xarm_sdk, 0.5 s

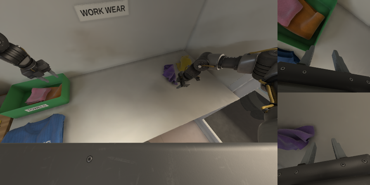R 606 -322 67, 24 10 -97, -97 -9 -25, 44. L 537 568 220, 21 1 -98, 58 -80 11, 50. Base. Head 0 56. Camera 121 0 667, 56 0 -83, 0 -100 0
right.set_servo_cartesian([605.6, -321.9, 66.9, -165.7, 4.4, -83.6])
right.set_gripper_position(337)
left.set_servo_cartesian([536.5, 568.1, 220.1, 173.4, -9.9, 37.2])
left.set_gripper_position(390)
base.move(0.0, 0.0, 0.0)
head.move(-0.1, 56.0)

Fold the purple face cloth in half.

right.set_servo_cartesian([616.6, -336.8, 66.7, -168.0, 2.2, -76.9])
right.set_gripper_position(314)
left.set_servo_cartesian([543.3, 470.5, 217.3, 162.8, 0.7, 49.9])
